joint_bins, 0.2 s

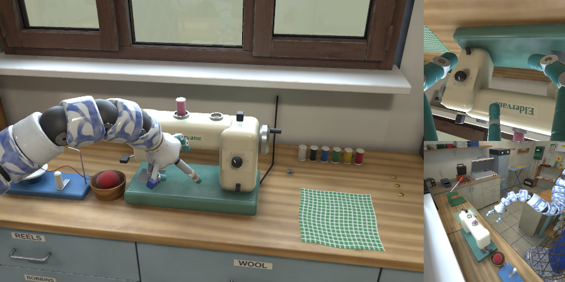R joints -8 6 -34 29 -56 -29 -111, 768 61 212, 58 20 -79, -15 98 13, 98, tips 0 -60 147, 49 28 147, -48 28 146. Torso joints 741. Camera 293 -733 796, 51 71 -48, 81 -59 -1

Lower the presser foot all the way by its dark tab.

107 130 135 129 124 123 157 161 128 130 128 126 126 128 130 126 128 128
